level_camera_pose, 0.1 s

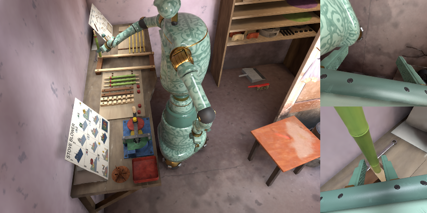R -570 1117 1727, -74 56 37, 45 0 89, 36. L 180 1384 927, -7 100 3, 7 4 -100, 110. Base. Camera 2020, -3 73 68, 100 4 0
R358779682426556537545500589036 L545846482493600503507504400110 B500500500

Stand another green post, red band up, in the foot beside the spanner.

R361777680426556537545500589036
